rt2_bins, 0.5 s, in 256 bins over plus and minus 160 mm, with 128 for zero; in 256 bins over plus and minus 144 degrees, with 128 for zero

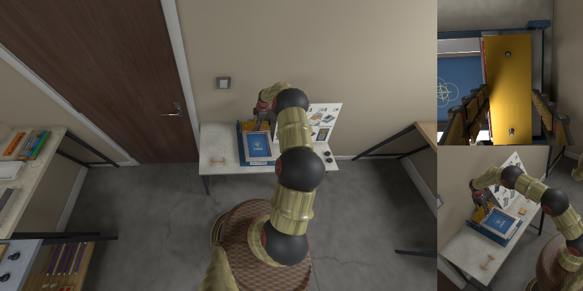R 753 -48 961, 0 0 -100, 100 7 0, 73. Base. Camera 49 194 1895, 48 2 -88, 5 -100 0

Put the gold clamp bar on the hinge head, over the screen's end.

0 127 128 122 128 128 128 132 128 128 128
